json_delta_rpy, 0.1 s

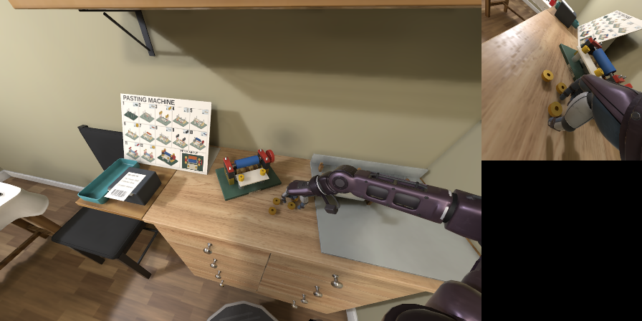R 415 -247 22, 0 1 -100, 60 80 1, 25, tips 13 13 104, 13 65 105, 6 36 62, -9 34 56, -18 33 50. Base. Camera 133 -17 525, 72 -12 -68, -16 -99 0

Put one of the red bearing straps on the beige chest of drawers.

{"arm": {"position": {"x": 0.2, "y": 0.4, "z": 16.8}, "grip": 0.32}}
